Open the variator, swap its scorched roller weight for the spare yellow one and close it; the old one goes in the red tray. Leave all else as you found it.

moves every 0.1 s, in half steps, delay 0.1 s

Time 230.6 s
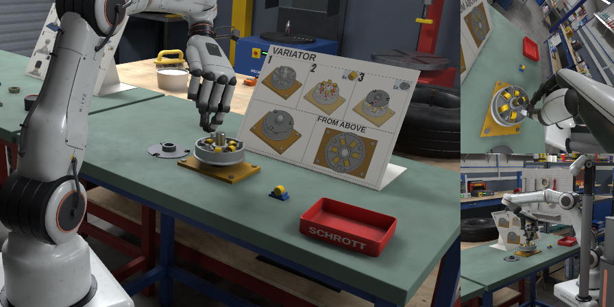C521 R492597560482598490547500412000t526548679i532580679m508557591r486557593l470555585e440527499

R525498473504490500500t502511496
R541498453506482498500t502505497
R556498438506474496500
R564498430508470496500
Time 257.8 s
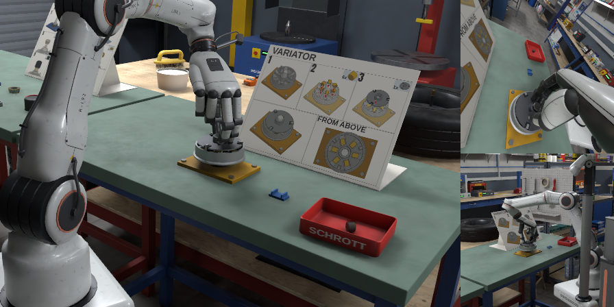C521 R501606565500600501540500408029t522542677i534591678m508594678r486561580l469560572e440527499

R500494496t500498500i500503500m500503500
R500480496t500490500i499509500m500509500r500497504l501497503
R498462496t500485500i499514500m500513500r500498504l500498504
R496448488t500482500i500517500m500516500r500497509l501497508
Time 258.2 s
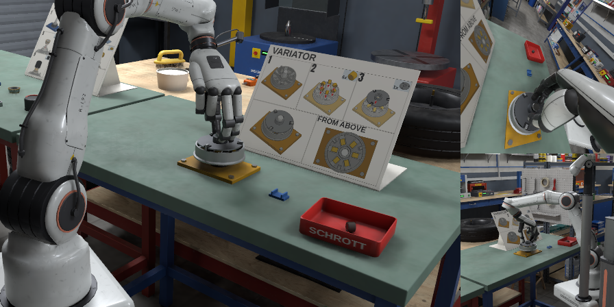C521 R501603564500600501540500408042t522536677i534598678m508600678r486559582l469558574e440527499

R495442476t500483500i500517500m500516500r500500506l501499505
R491436458t500486500i500514500m500513500r500499504
R486436442m500507500r500500503l501500502
R484440436r500500503l500500502
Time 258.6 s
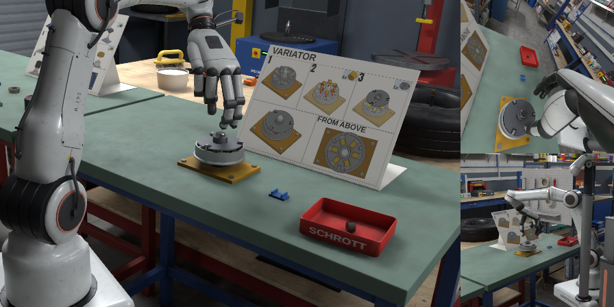C521 R499590558500600501540501408082t521515677i534618678m508619678r486558589l469556580e437524493

R486448440r500500503l500500502
R489460454r500500503l500500502
R493472468r500499502l501500502
R496486484r500499502
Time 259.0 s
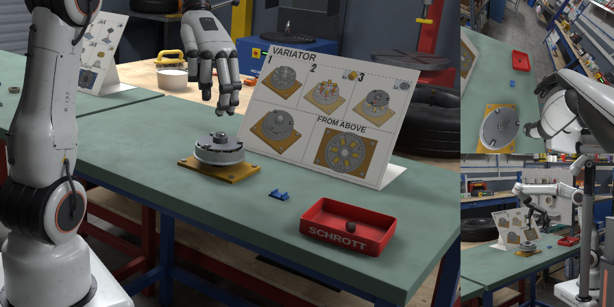C521 R496580547501600502540501408086t521513677i534620678m508620678r486558593l469556583e432521482

Rl501499501
hold
hold
R500500496
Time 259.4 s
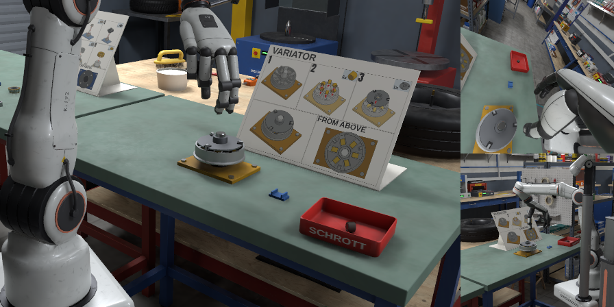C521 R496579546500600501540500408086t521513677i534620678m508620678r486557594l470555584e432520481

hold
hold
R500498498
hold
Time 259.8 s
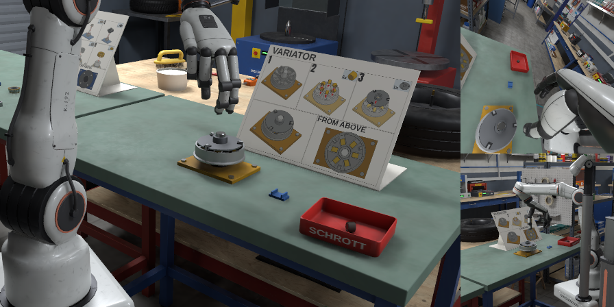C521 R496579546500600500540500408086t521513677i534620678m508620678r486557594l470555584e432520481

hold
hold
hold
hold
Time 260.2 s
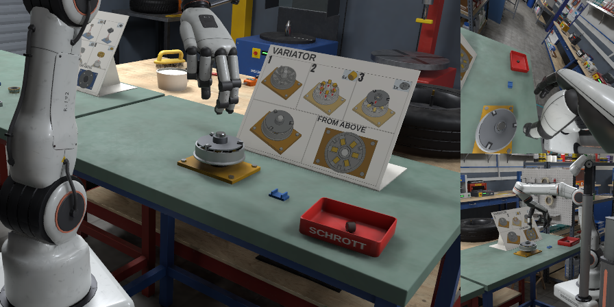C521 R496579546500600500540500408086t521513677i534620678m508620678r486557594l470555584e432520481

done
